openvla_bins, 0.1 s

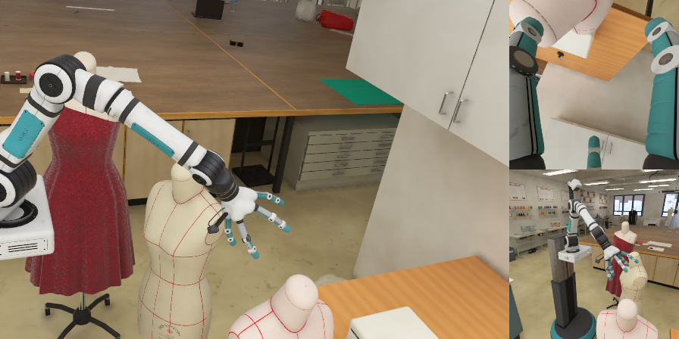R 15 157 1442, 52 64 56, 15 -72 68, 158, tips 0 -90 147, 86 -28 147, 53 73 147, -53 73 147, -86 -28 147. Camera 2149, 15 -87 -46

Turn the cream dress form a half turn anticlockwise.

119 116 138 129 137 134 255 128 128 128 128 128 128 128 128 128 128 128 128 128 128 128
